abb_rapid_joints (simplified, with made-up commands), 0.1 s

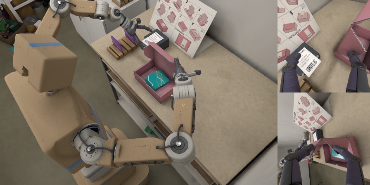R joints 105 45 -97 97 -34 7 -93, 555 -131 1069, 49 67 -56, -19 -54 -82, 53, tips 0 -35 146, 0 35 146. L joints 116 32 -130 81 -18 18 -166, 602 167 1009, 47 -54 -70, -78 -63 -3, 126, tips 0 73 146, 0 -73 146. Torso joints 472. Base. Camera 60 -624 1968, 25 48 -84, 79 -60 -11
T_ROB_R: MoveAbsJ [104.5,45.2,-96.8,96.8,-34.5,7.3,-93.3], v10, fine, tool0;
T_ROB_R: g_MoveTo 53.4;
T_ROB_R: Set_thumb [0.0,-35.1,145.9];
T_ROB_R: Set_index [0.0,34.9,146.2];
T_ROB_L: MoveAbsJ [116.1,31.7,-129.6,80.8,-18.2,18.3,-166.1], v10, fine, tool0;
T_ROB_L: g_MoveTo 126.1;
T_ROB_L: Set_thumb [0.0,73.4,145.8];
T_ROB_L: Set_index [0.0,-73.5,146.1];
Set_torso [472.2];
Set_base [0.0,0.0,0.0];

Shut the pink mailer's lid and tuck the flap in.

T_ROB_R: MoveAbsJ [100.4,47.6,-95.5,100.5,-29.6,4.6,-91.8], v200, fine, tool0;
T_ROB_R: g_MoveTo 53.6;
T_ROB_R: Set_thumb [0.0,-35.3,145.9];
T_ROB_R: Set_index [0.0,34.5,146.3];
T_ROB_L: MoveAbsJ [116.4,31.6,-129.1,83.4,-18.5,15.9,-165.0], v150, fine, tool0;
T_ROB_L: g_MoveTo 125.8;
T_ROB_L: Set_thumb [0.0,73.0,145.7];
T_ROB_L: Set_index [0.0,-72.7,146.2];
